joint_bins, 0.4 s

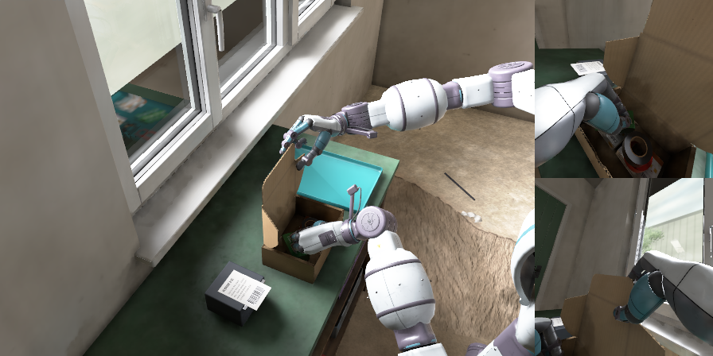R joints 68 56 -67 97 8 28 77, 718 -107 1019, 20 85 -49, 49 35 80, 32, tips 21 22 153, 21 94 155, 9 55 93. L joints 27 9 -41 113 -37 -85 118, 643 -2 832, 64 -31 -70, -43 -91 1, 0, tips 25 -49 152, 26 -64 155, 8 -56 79. Torso joints 501. Camera 230 791 1886, 40 -62 -68, -85 -52 -2

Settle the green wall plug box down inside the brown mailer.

121 125 135 125 128 137 115 69 128 128 128 128 128 128 128 128 128 128 128 128 128 128 128 128 0 128 127 128 128 129 128 128 128 128 128
